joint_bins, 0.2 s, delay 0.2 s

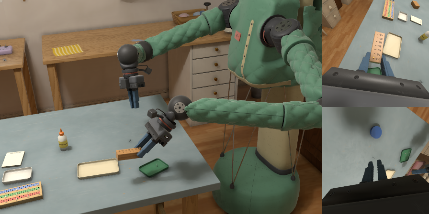R joints 73 7 -65 84 -106 90 -134, 812 233 136, 5 34 -94, -41 86 30, 12. L joints 60 69 -60 102 -129 51 39, 892 518 106, 76 -1 -65, -2 -100 0, 30. Torso joints 574. Camera 1212 1592 856, -31 -83 -46, -93 37 -4

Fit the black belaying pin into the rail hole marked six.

135 114 115 102 127 138 95 29 128 129 126 131 157 106 89 45 127
